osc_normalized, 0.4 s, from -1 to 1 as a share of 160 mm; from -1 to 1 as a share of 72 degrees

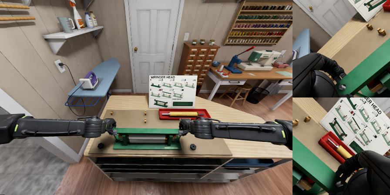R 450 -210 151, 0 0 -100, 100 0 0, 27, tips 13 18 105, 20 57 105, 5 57 106, -8 34 48, -18 34 44. L 451 200 153, 0 0 -100, -100 0 0, 27, tips 13 -19 105, 20 -58 105, 6 -58 105, -8 -35 47, -18 -35 43. Base. Camera 139 1 669, 76 1 -65, 1 -100 0

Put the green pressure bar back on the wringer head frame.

[-0.004, 0.005, -0.026, 0.000, 0.000, 0.000, 0.70, 0.000, 0.000, 0.000, 0.000, 0.000, 0.000, 0.000, 0.000, 0.000, 0.000, 0.000, 0.000, 0.000, 0.000, 0.000, -0.004, 0.001, -0.035, 0.000, 0.000, 0.000, 0.71, 0.000, 0.000, 0.000, 0.000, 0.000, 0.000, 0.000, 0.000, 0.000, 0.000, 0.000, 0.000, 0.000, 0.000, 0.000, 0.000, 0.000, 0.000]
